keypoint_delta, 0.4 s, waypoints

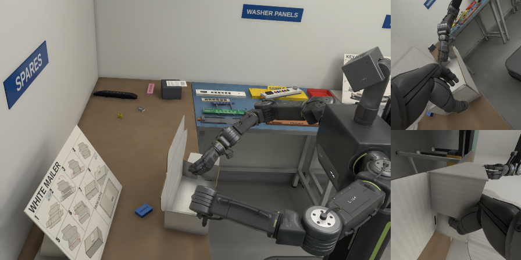R 64 864 1139, -80 59 5, -6 1 -100, 0, tips 17 36 102, 19 47 103, 7 45 102, -10 64 102, -23 65 91. L 96 808 831, 1 99 10, -5 10 -99, 44, tips 13 -11 104, 18 -68 105, 4 -68 105, -11 -68 102, -23 -71 91. Base. Camera 1709, 4 51 86, 100 -8 0

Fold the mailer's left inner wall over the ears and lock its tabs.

R500501500500499500500499500t504518491i499494498m498489493r500500500l500500500 L471511497502500491499502500t500500500i500500500m500500500r500500500l500500500 B500500500
